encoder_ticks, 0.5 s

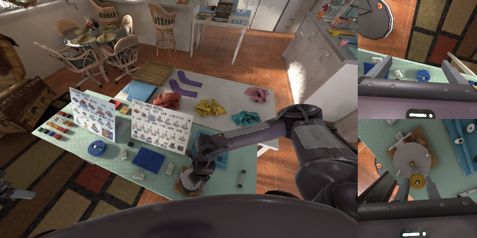R joints 67 39 -112 120 -66 -34 -45, 266 -125 165, 0 0 -100, 53 -85 0, 34. L joints 56 112 -68 112 -76 7 74, 277 534 356, 0 0 -100, 34 94 0, 110. Torso joints 928. Base. Camera 128 -9 851, 60 -9 -79, -15 -99 0
2812,2491,771,3414,1302,1665,1539,34,2682,3321,1271,3323,1188,2131,2886,110,928,0,0,2048

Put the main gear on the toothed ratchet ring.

2799,2487,764,3394,1323,1657,1517,31,2682,3321,1272,3323,1188,2131,2886,110,928,0,0,2048
